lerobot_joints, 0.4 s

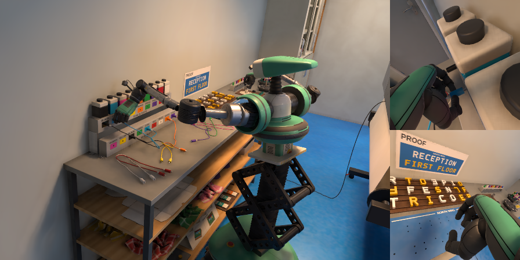R joints 47 84 -12 127 64 -83 65, 490 -339 228, 24 11 -96, 89 -42 17, 12, tips 17 28 107, 17 66 108, 6 43 75, -10 41 66, -22 39 60. L joints 112 69 -98 72 53 -95 113, 545 619 141, 25 9 -96, 31 -95 -1, 0, tips 17 -37 106, 18 -58 108, 7 -45 63, -10 -43 56, -22 -42 51. Torso joints 207. Base. Camera -741 1393 756, 64 -66 -39, -69 -72 9
{"right_j1.pos": 46.8, "right_j2.pos": 83.7, "right_j3.pos": -11.7, "right_j4.pos": 127.3, "right_j5.pos": 63.8, "right_j6.pos": -82.6, "right_j7.pos": 64.9, "right_grip.pos": 13, "right_thumb_x.pos": 17.1, "right_thumb_y.pos": 27.6, "right_thumb_z.pos": 106.6, "right_index_x.pos": 17.3, "right_index_y.pos": 66.2, "right_index_z.pos": 107.9, "right_middle_x.pos": 6.0, "right_middle_y.pos": 43.2, "right_middle_z.pos": 74.7, "right_ring_x.pos": -9.7, "right_ring_y.pos": 40.5, "right_ring_z.pos": 66.2, "right_little_x.pos": -21.5, "right_little_y.pos": 38.9, "right_little_z.pos": 59.7, "left_j1.pos": 111.9, "left_j2.pos": 69.2, "left_j3.pos": -97.8, "left_j4.pos": 72.0, "left_j5.pos": 52.9, "left_j6.pos": -94.6, "left_j7.pos": 112.6, "left_grip.pos": 0, "left_thumb_x.pos": 17.3, "left_thumb_y.pos": -37.0, "left_thumb_z.pos": 105.5, "left_index_x.pos": 18.4, "left_index_y.pos": -58.5, "left_index_z.pos": 107.7, "left_middle_x.pos": 6.8, "left_middle_y.pos": -44.7, "left_middle_z.pos": 62.9, "left_ring_x.pos": -10.1, "left_ring_y.pos": -42.9, "left_ring_z.pos": 55.8, "left_little_x.pos": -21.8, "left_little_y.pos": -41.9, "left_little_z.pos": 51.2, "t1.pos": 207.3, "forward.pos": 0.0, "left.pos": 0.0, "turn_left.pos": 0.0}

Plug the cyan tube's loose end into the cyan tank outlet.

{"right_j1.pos": 47.4, "right_j2.pos": 82.6, "right_j3.pos": -12.1, "right_j4.pos": 127.0, "right_j5.pos": 63.2, "right_j6.pos": -83.3, "right_j7.pos": 64.6, "right_grip.pos": 13, "right_thumb_x.pos": 17.1, "right_thumb_y.pos": 27.5, "right_thumb_z.pos": 106.6, "right_index_x.pos": 16.8, "right_index_y.pos": 66.6, "right_index_z.pos": 107.6, "right_middle_x.pos": 6.0, "right_middle_y.pos": 43.2, "right_middle_z.pos": 74.8, "right_ring_x.pos": -9.7, "right_ring_y.pos": 40.8, "right_ring_z.pos": 66.2, "right_little_x.pos": -20.5, "right_little_y.pos": 39.0, "right_little_z.pos": 59.7, "left_j1.pos": 110.7, "left_j2.pos": 68.6, "left_j3.pos": -97.5, "left_j4.pos": 72.3, "left_j5.pos": 51.0, "left_j6.pos": -92.9, "left_j7.pos": 118.5, "left_grip.pos": 0, "left_thumb_x.pos": 21.1, "left_thumb_y.pos": -61.9, "left_thumb_z.pos": 88.0, "left_index_x.pos": 24.4, "left_index_y.pos": -32.4, "left_index_z.pos": 87.2, "left_middle_x.pos": 6.8, "left_middle_y.pos": -44.7, "left_middle_z.pos": 63.6, "left_ring_x.pos": -10.3, "left_ring_y.pos": -42.4, "left_ring_z.pos": 56.2, "left_little_x.pos": -21.5, "left_little_y.pos": -41.9, "left_little_z.pos": 51.3, "t1.pos": 207.3, "forward.pos": 0.0, "left.pos": 0.1, "turn_left.pos": 0.0}
